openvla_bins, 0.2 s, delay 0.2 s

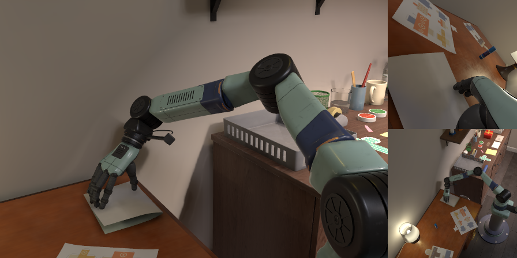R -202 178 1029, -12 93 34, -55 22 -80, 96, tips 15 -18 121, 21 109 123, 4 110 124, -12 110 120, -28 108 100. Camera 1278, -1 -94 -34

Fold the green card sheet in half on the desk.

128 128 128 128 128 128 255 128 129 127 128 128 128 128 128 128 128 128 128 128 128 128
